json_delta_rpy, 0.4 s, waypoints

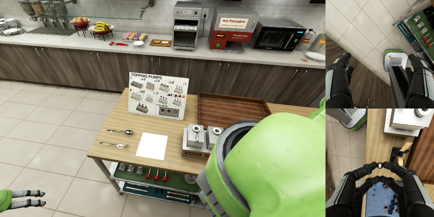R 47 -687 241, 0 0 -100, 82 -58 0, 10, tips 19 -12 146, 18 14 146, -18 6 143, -18 -6 143. L 471 319 187, 0 0 -100, 0 -100 0, 126, tips 18 74 147, 18 -74 147, -18 -74 147, -18 74 147. Base. Head -35 45. Camera 103 -46 799, 58 -41 -71, -57 -82 0

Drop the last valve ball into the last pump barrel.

{"right": {"position": {"x": -2.1, "y": 1.1, "z": 0.6}, "rotation": {"roll": 0.0, "pitch": -0.1, "yaw": 0.0}, "grip": 0.00, "thumb": {"thumb_x": 0.0, "thumb_y": 11.6, "thumb_z": -5.0}, "index": {"index_x": 0.0, "index_y": -16.0, "index_z": -7.0}, "middle": {"middle_x": 0.0, "middle_y": -9.1, "middle_z": -4.1}, "ring": {"ring_x": 0.0, "ring_y": 9.1, "ring_z": -4.1}}, "left": {"position": {"x": -1.7, "y": 1.1, "z": 0.7}, "rotation": {"roll": 0.0, "pitch": -0.2, "yaw": 0.0}}, "base": {"forward": 25.8, "left": 25.9, "turn_left": 0.0}}
